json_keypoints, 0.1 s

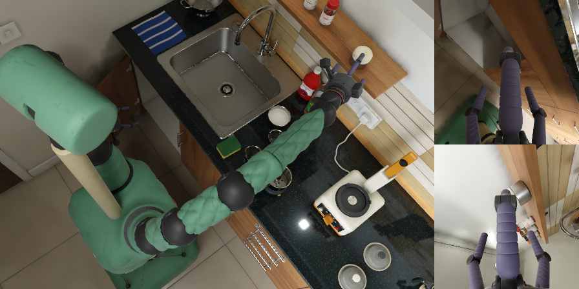R 829 -153 1490, 94 30 -17, -17 -6 -98, 95. L 257 422 843, 80 5 -60, 60 -16 78, 88. Camera -5 -418 2508, 28 27 -92, 80 -60 7
{"right": {"points": [716.8, -189.2, 1511.2, 838.9, -149.9, 1546.8, 819.8, -156.3, 1433.7]}, "left": {"points": [160.9, 415.9, 915.4, 288.9, 413.4, 885.4, 224.3, 430.9, 801.2]}}

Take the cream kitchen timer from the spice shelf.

{"right": {"points": [716.2, -189.4, 1511.7, 838.3, -150.1, 1547.2, 819.2, -156.5, 1434.1]}, "left": {"points": [160.8, 415.9, 915.4, 288.8, 413.5, 885.4, 224.2, 430.9, 801.2]}}
